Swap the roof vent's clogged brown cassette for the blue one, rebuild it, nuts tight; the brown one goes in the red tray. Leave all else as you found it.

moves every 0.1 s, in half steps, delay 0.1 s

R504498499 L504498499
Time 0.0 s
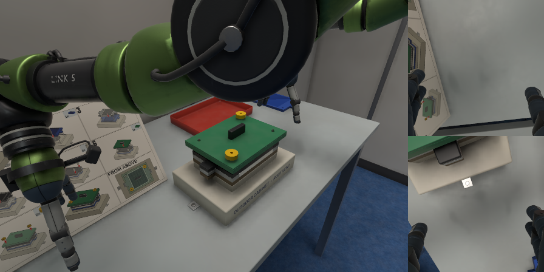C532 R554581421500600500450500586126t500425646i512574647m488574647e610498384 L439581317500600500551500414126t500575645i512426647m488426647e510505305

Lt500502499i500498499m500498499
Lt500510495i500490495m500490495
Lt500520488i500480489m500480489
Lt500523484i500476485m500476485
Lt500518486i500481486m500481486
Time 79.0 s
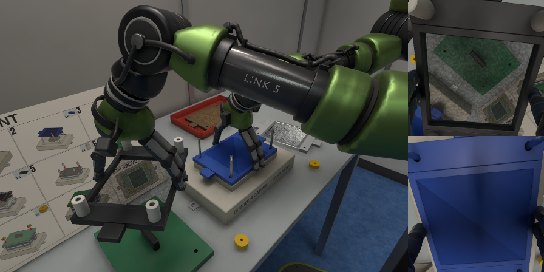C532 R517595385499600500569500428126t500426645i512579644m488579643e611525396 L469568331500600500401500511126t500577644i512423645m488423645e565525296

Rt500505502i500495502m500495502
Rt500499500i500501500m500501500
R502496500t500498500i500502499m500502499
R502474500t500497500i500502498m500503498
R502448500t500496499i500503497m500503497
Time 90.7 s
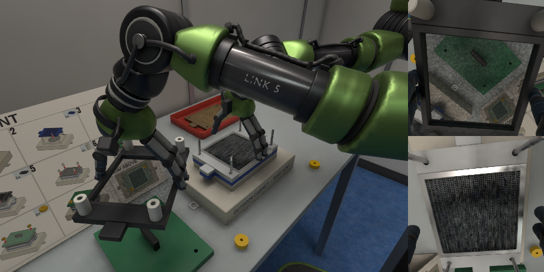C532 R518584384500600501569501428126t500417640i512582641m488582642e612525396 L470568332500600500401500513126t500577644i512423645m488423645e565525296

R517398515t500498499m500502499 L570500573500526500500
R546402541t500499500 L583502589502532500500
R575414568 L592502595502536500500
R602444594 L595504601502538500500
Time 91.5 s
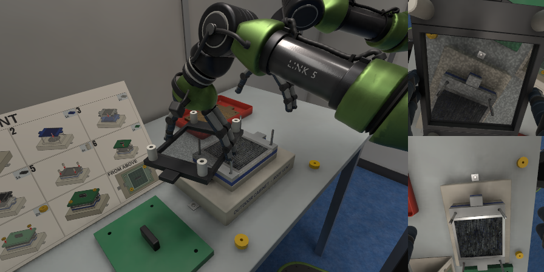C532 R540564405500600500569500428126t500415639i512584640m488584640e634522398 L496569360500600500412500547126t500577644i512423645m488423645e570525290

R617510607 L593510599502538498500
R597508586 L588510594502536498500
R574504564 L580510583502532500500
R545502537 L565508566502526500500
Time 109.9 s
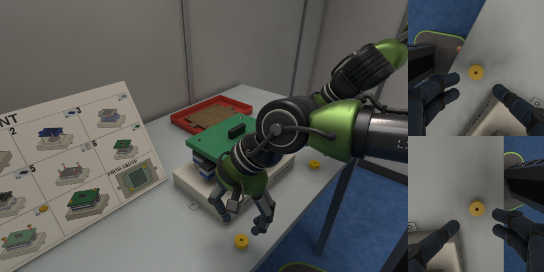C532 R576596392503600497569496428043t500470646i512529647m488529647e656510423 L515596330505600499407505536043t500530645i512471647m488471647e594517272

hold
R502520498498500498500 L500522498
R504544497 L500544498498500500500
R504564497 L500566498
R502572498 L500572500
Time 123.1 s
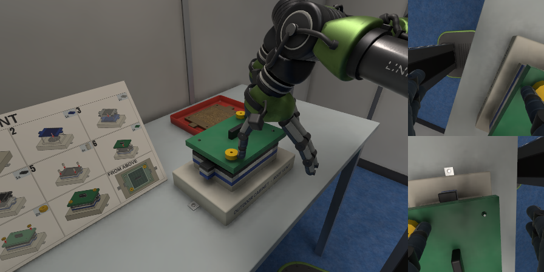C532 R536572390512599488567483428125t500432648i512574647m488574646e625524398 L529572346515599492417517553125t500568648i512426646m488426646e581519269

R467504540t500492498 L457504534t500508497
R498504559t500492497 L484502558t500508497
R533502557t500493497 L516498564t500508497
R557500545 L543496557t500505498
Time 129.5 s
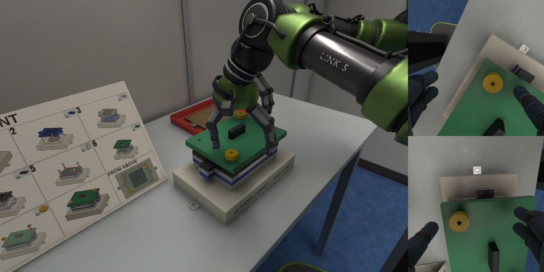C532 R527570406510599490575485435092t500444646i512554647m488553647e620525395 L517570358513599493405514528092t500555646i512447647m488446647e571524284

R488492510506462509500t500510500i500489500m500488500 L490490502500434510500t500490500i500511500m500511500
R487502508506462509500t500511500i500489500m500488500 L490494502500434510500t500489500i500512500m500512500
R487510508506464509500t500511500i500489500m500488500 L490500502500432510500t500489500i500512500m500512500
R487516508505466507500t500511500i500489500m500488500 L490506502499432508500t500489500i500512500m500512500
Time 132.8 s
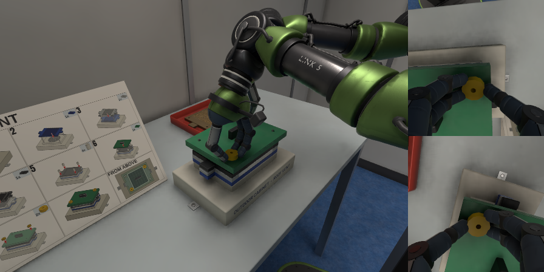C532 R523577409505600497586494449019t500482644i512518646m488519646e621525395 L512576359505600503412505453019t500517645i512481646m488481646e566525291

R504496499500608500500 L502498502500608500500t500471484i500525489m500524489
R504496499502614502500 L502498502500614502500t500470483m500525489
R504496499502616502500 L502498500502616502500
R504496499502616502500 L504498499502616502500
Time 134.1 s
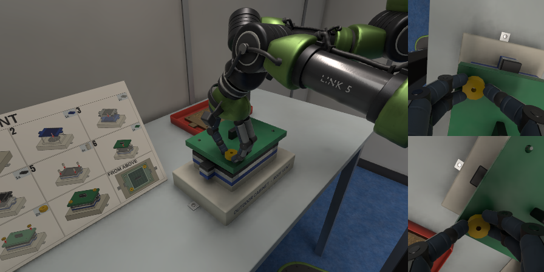C532 R524577409500600495485495401018t500483643i512516645m488520646e607525396 L512576360504600498423505564018t500517644i512481646m488482646e575523281

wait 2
Rt500514494i500489496m500486495 Lt500484493i500514495m500512495
Rt500501500i500499500m500499500 Lt500501500i500501500m500501500
Rt500499500i500501500m500501500 L501498496498502500500t500501500i500499500m500499500
Rt500498500i500503500m500502500 L501500496t500502500i500498500m500497500
Rt500497500i500504500m500503500 Lt500502500i500496500m500496500
R496498499500496500500t500493500i500508500m500505500 L502500498500498500500t500507500i500492500m500492500
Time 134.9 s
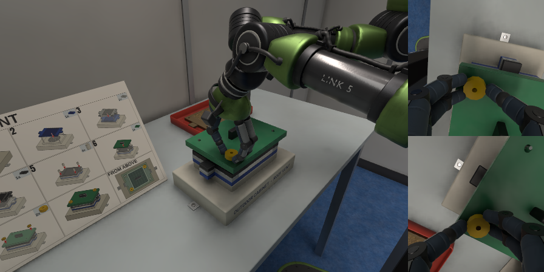C532 R524576409499600495484495401024t500480644i512519646m488523647e607525396 L512576360504600497424505564024t500521645i512479647m488479646e575523281

R500500498500476500500t500491501i500509500 L502500498500478500500t500508500
R502500498500450500500t500493501 L502498498500452500500
R502500500500420500500t500497501i500503500 L504498497500420500500
R502498500500398500500 L504498497500398500500
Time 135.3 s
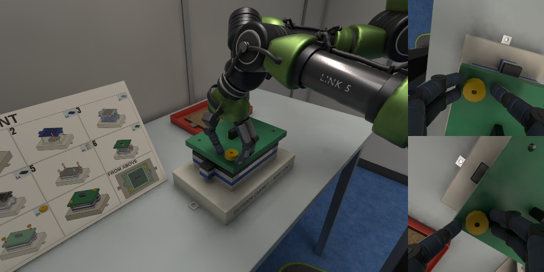C532 R523576409500600495495495400038t500472645i512528646m488527647e608525396 L511576360505600497418505556038t500528645i512473647m488473647e574523281

R500498500500394500500 L502498500500392502500
R500498500500404502500 L498498500500402502500
R500498500500434502500 L498498500500432502500
Lt500500501
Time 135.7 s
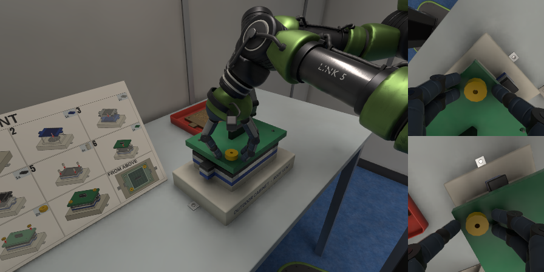C532 R523577409504600495553494415040t500471645i512528646m488528647e617525396 L512576359505600501400505499040t500529645i512472647m488472647e570524285

hold
hold
hold
hold
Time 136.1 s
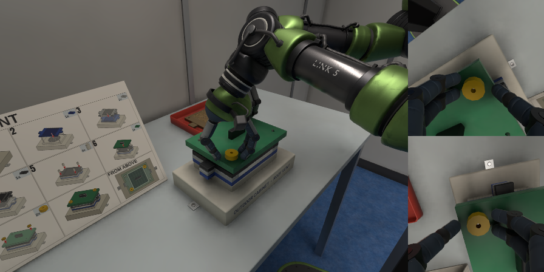C532 R523576409504600496561495421040t500471645i512528646m488528647e618525396 L511576359505600501401505489040t500529646i512472647m488472647e569524286

Rt500508501i500493501m500491500 Lt500491500i500509500m500508500
R504500499500498500500t500511501i500489501m500488500 L502500502t500487500i500512500m500512500
Rt500512500i500489500m500488500 L502500502498500500500t500488500i500512500m500512500
R504500499500500500500t500505499i500496499m500496499 Lt500496498i500503499m500503499
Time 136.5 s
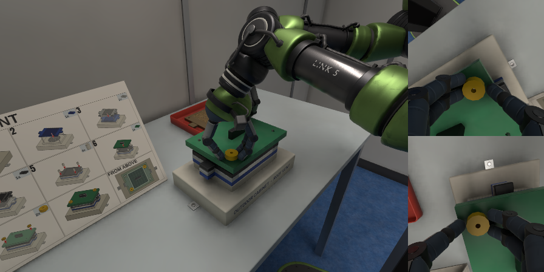C532 R523576409503600496562495421023t500480646i512520647m488520647e618525396 L512576360505600501401505489023t500520646i512480647m488479647e569524286

Rt500512494i500492496m500490496 Lt500488494i500509496m500509496
R502500500500504500500t500523488i500484493m500482492 L502500500500504500500t500478489i500516493m500517493
R502498500500520500500t500528485i500480491m500478490 L502498500500520500500t500472485i500521490m500522490
R504498499500540500500t500529484i500479491m500476489 L502496502500538500500t500472485i500522490m500523490
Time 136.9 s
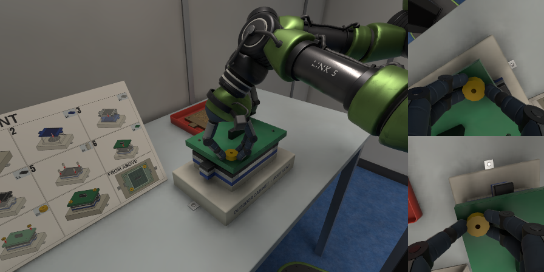C532 R523577409504600496559494420020t500482644i512518646m488519646e618525396 L511576360505600500401505491020t500518644i512482646m488480646e569524286

R504496499500558502500i500478491m500475489 L504496501500556500500t500471485i500524490m500525490
R506496499500564502500 L504496501500562500500m500525490
R504496497500550502500 L504496499502550502500t500471485m500524490
hold
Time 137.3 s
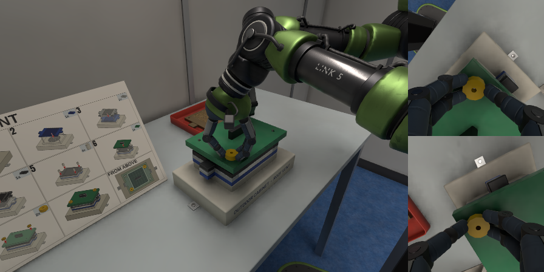C532 R524577409502600495533494406018t500483644i512516645m488520646e615525396 L512576360505600498402505521019t500518644i512481646m488482646e571524283

Ri500482492m500473488
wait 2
Li500525489m500522491
Rt500514494i500491497m500485495 Lt500485494i500513495m500511496
R497496496500502500500t500500501i500499500m500499500 Lt500499500i500501500m500501500
Rt500499500i500501500m500501500 Lt500501500i500499500m500499500
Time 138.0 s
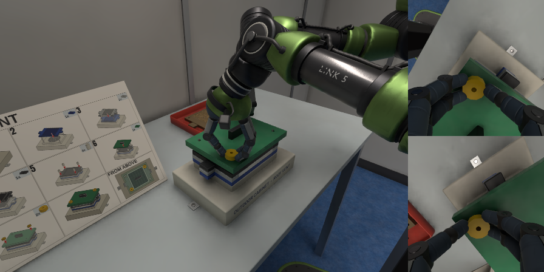C532 R524577409501600495528495404019t500482644i512516645m488521647e614525396 L512576360505600499403505526020t500518644i512481646m488482646e572524283

Rt500498500i500503500m500502500 Lt500502500i500498500m500497500
Rt500497499i500504499m500503499 Lt500503500i500497500m500496500
Rt500492500i500509500m500507500 Lt500507500i500492500m500491500
R502488498t500481500i500520500m500515500 L502488500t500518500i500484500m500482500
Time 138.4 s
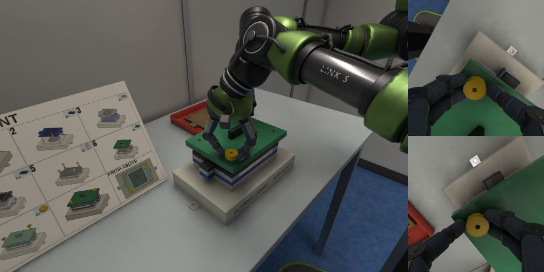C532 R523576409501600495528494404027t500478644i512520646m488523646e614525396 L512576360505600499404505526027t500522645i512478647m488478646e572524283

R502468500t500479501i500523501m500518500 L502468500t500520500i500481500m500480500
R504442499t500485501i500516501 L502440498t500515500i500485500
R506416501 L501416496
R515394503502502500500i500502500 L498394488m500497500
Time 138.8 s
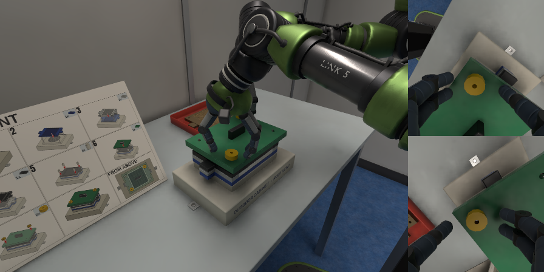C532 R523572409501600495528495404065t500458645i512541647m488539647e613525396 L512572360505600499404505526063t500541645i512461647m488460646e572524283

R523372506 L495372481500498500500
R545382512504504501500m500501500 L484382458500494502500
R577418523506504501500 L473418426501490506500
R594460528508506501500 L470460410499490508500
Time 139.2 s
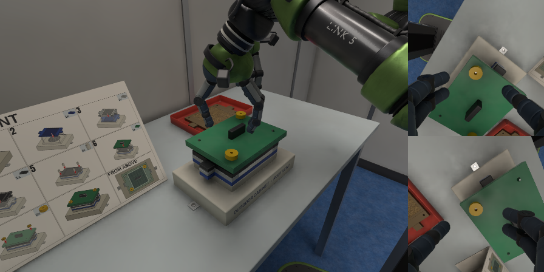C532 R526554410501600496527496404069t500457645i512543647m488542646e612525396 L510554357504600500403504526069t500543645i512457647m488457646e571524285

R590484527 L473484415499490508500
R564494519504504501500 L481494440
L488498468
R513500506 L494500487
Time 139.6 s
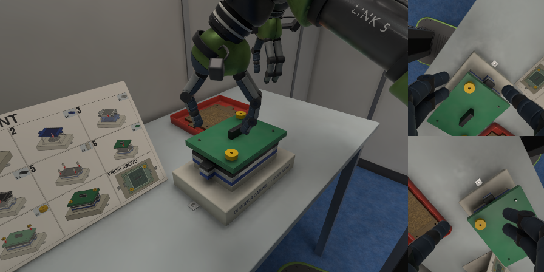C532 R541549414500600499524499403069t500457645i512543647m488543647e625524396 L505549343500600500402500520069t500543645i512457647m488457646e578523281

hold
hold
hold
hold
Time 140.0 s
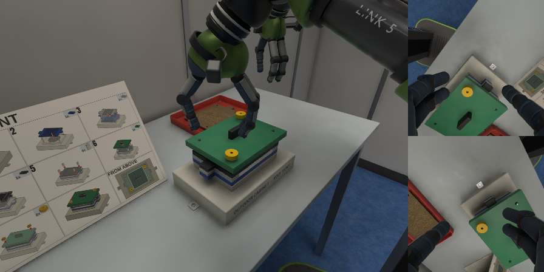C532 R541549415500600500524500403069t500457645i512543647m488543647e626524395 L504549342500600500402500520069t500543645i512457647m488457646e578523281

hold
hold
hold
hold
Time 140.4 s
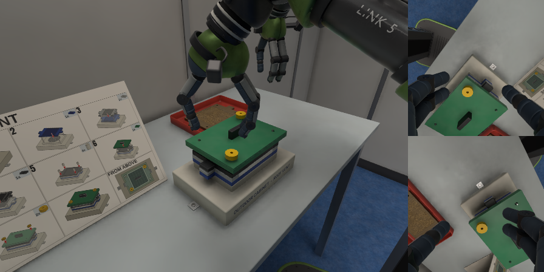C532 R541549415500600500524500403069t500457645i512543647m488543647e626524395 L505549342500600500402500520069t500543645i512457647m488457646e578523281

hold
hold
hold
hold
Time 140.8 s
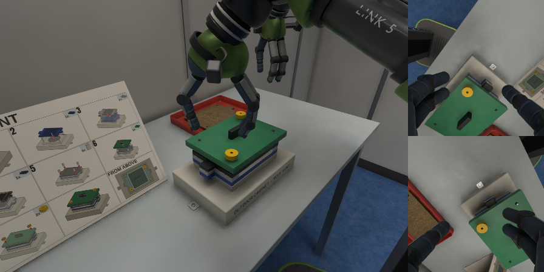C532 R541549415500600500524500403069t500457645i512543647m488543647e626524396 L505549342500600500402500520069t500543645i512457647m488457646e578523281

hold
hold
hold
hold
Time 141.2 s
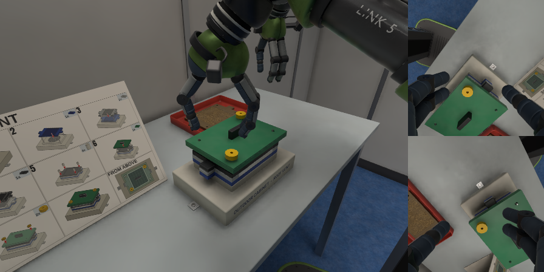C532 R541549415500600500524500403069t500457645i512543647m488543647e626524396 L505549342500600500402500520069t500543645i512457647m488457646e578523281

done
